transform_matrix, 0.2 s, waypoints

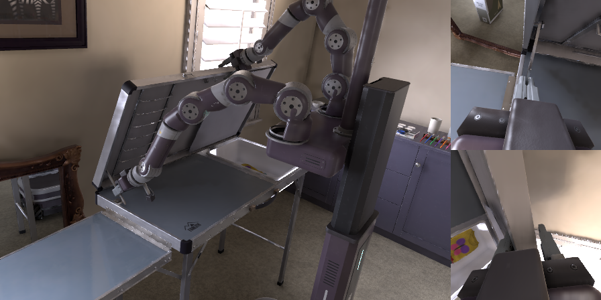R 579 -195 1243, 80 -1 -60, 60 0 80, 49. L 626 355 835, 72 2 -70, 1 -100 -1, 4. Base. Camera -407 1244 1580, 51 -78 -37, -81 -58 11
right matrix: 0.012 0.599 0.800 0.579 1.000 -0.002 -0.014 -0.195 -0.007 0.801 -0.599 1.243; gripper: 0.049
left matrix: 0.699 0.012 0.715 0.626 0.001 -1.000 0.016 0.355 0.715 -0.011 -0.699 0.835; gripper: 0.004
base: 0.000 0.000 0.000

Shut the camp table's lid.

right matrix: 0.012 0.597 0.802 0.581 1.000 -0.002 -0.014 -0.195 -0.006 0.802 -0.597 1.245; gripper: 0.048
left matrix: 0.705 0.021 0.708 0.625 0.014 -1.000 0.016 0.354 0.709 -0.001 -0.706 0.834; gripper: 0.028
